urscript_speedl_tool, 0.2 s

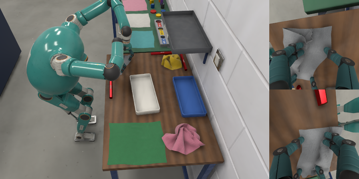R -136 1025 1133, -9 100 2, -98 -9 18, 53, tips 0 -36 146, 12 35 147, -12 31 146. L -82 1025 1265, -9 100 1, 99 9 -12, 55, tips 0 36 146, 12 -37 146, -12 -35 146. Base. Camera 1045, -1 74 68, 100 1 0

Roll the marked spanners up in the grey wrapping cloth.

speedl(in_tool([0.000, 0.000, 0.000, 0.00, 0.00, 0.00]), a=5) # right
rq_move(122) # right
set_thumb([0.000, -0.006, -0.003]) # right
set_index([0.000, 0.000, 0.000]) # right
set_middle([0.000, 0.012, -0.001]) # right
speedl(in_tool([0.000, 0.000, 0.000, 0.00, 0.00, 0.00]), a=5) # left
rq_move(133) # left
set_thumb([0.000, 0.006, -0.001]) # left
set_index([0.000, 0.000, 0.000]) # left
set_middle([0.000, 0.000, 0.000]) # left
set_base([0.000, 0.000, 0.00])
